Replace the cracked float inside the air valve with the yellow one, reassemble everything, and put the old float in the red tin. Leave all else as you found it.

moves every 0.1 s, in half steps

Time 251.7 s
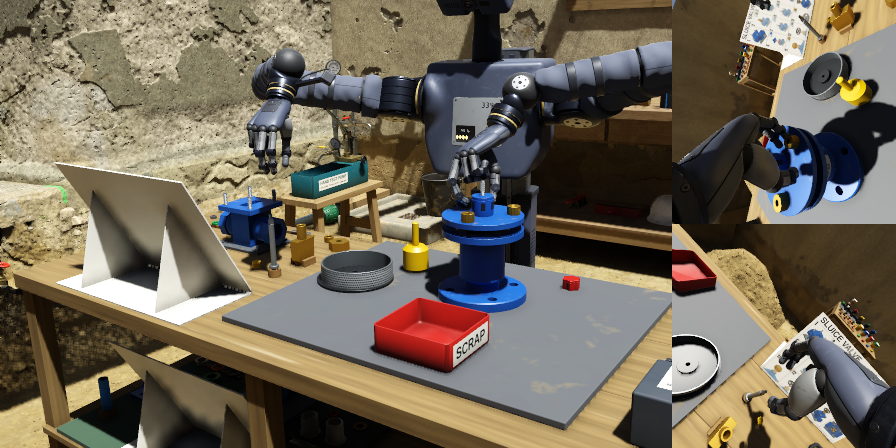C515 R463567624500600500459500409052t515513624i524580625m506580625r490540566l479539559e454534724 L559581586505594466599500515040t515479624i524422626m506427625r490460566l479461559e659521589

L470502532i499508499m501500500
R496502504 L478498571i500502500m501498501e459480496
L502498562e486484502
L525500528i500498500e517496507
L529500485i500499500
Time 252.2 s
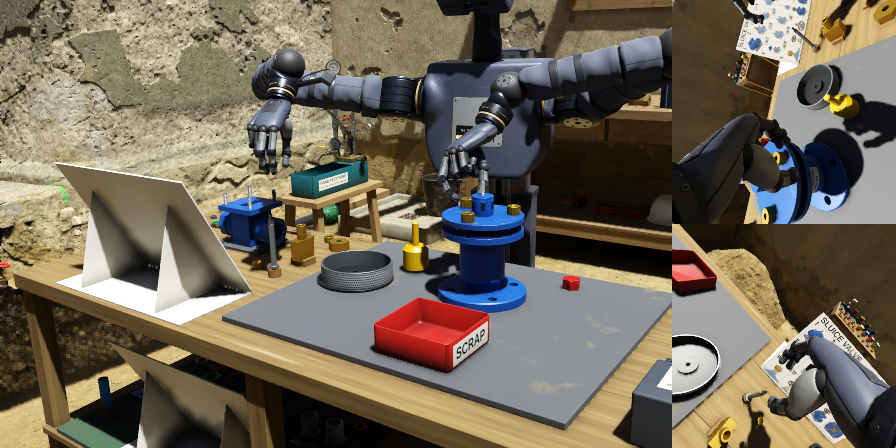C515 R463567624500600500459500409052t515513624i524580625m506580625r490540566l479539559e454534723 L557581597506594466599500516037t515479624i523428625m506427626r490460566l479461559e654518589

L524502455
L519502440
L515504441m497509498
L497504457m498512497
L477504486i498509499
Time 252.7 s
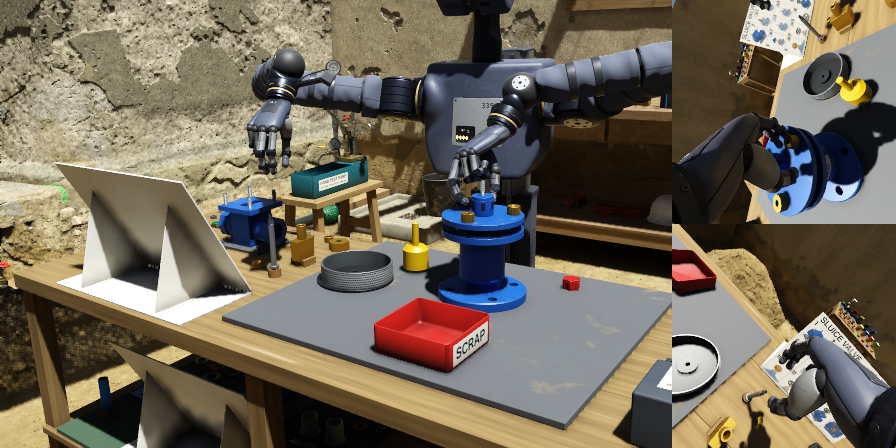C515 R463567624500600500459500409052t515513624i524580625m506580625r490540566l479539559e454534724 L559581586505594466599500515040t515479624i524421626m506427625r490460566l479461559e659521590

R503498497 L470500532i499508499m500501500
R497500503 L476498570i500503500m501498501e456478496
L501500561i500500501e486482502
L525500528
L531500486i500499500m500499500
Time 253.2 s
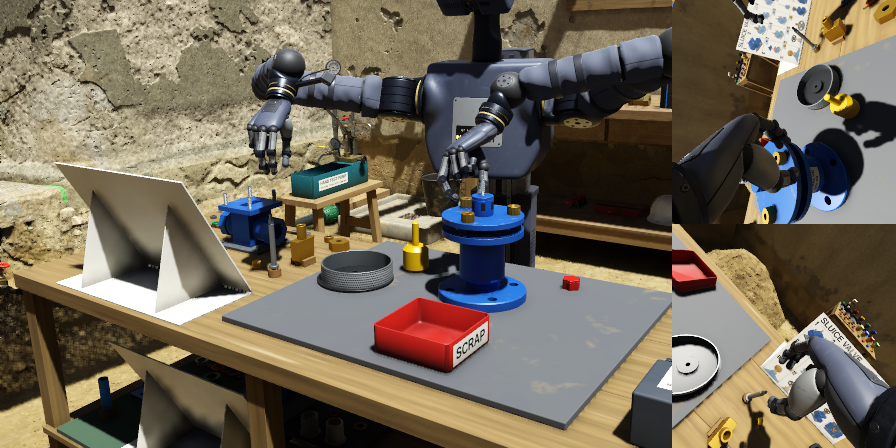C515 R463567624500600500459500409052t515513624i524580625m506580625r490540566l479539559e454534723 L557581597506594466599500516037t515479624i524428626m507427625r490460566l479461559e654518589

L522500456i500499500
L519502440
L515504441m497509499
L497504457m498512498
L475506484i498510499
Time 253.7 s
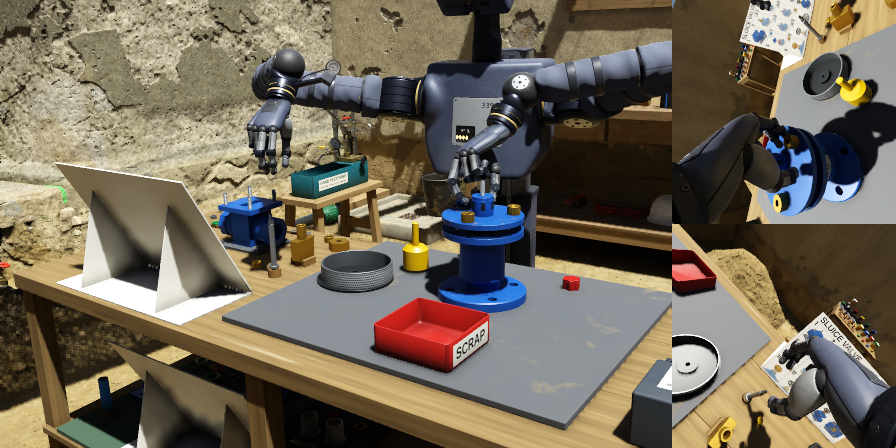C515 R463567624500600500459500409052t515513624i524580625m506580625r490540566l479539559e454534723 L559580586505594466599500515040t515479624i524421626m506427625r490460566l479461559e659521590

R503498497 L470500532i499509499m500501500
R497500503 L476498570i500503499m500498500e459478496
L502498562i500499500e486482502
L525498528m500498500
L531500486
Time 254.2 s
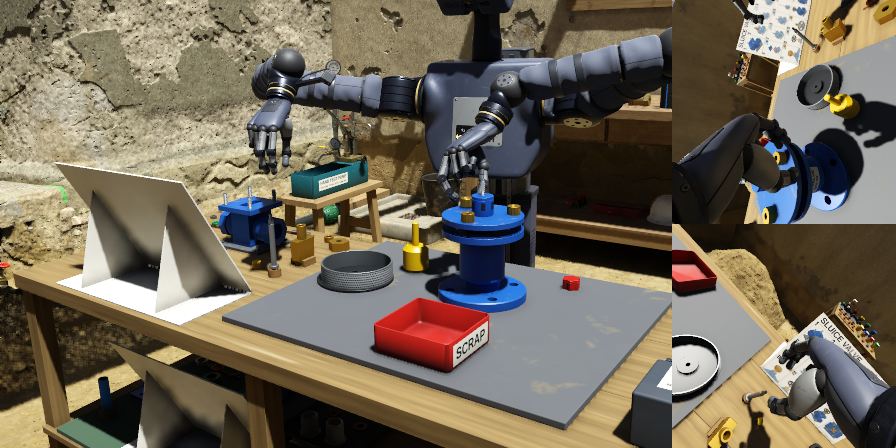C515 R463567624500600500459500409052t515513624i524580625m506580625r490540566l479539559e454534723 L557580597505594466599500516037t515479624i524428625m506427625r490460566l479461559e654517589

L524502455
L517502441
L515504438m498510499
L497504457m499512499
L477504486i498510499
